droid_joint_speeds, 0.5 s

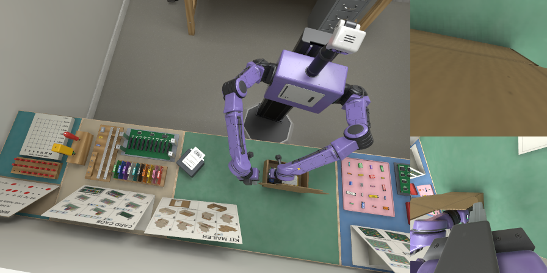R joints 126 21 41 66 5 -73 22, 636 -98 174, 9 52 -85, 25 -83 -49, 0. L joints 118 2 44 74 -25 -72 78, 553 20 19, 0 0 -100, 17 -99 0, 36. Torso joints 639. Base. Camera 795 -285 1243, -27 -11 -96, -33 94 -2

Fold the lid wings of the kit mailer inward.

[0.00, 0.00, 0.00, 0.00, 0.00, 0.00, 0.00, 1.00, 0.08, 0.02, 0.02, 0.05, 0.04, -0.04, 0.02, 0.45, 0.000, 0.000, 0.000, 0.000]
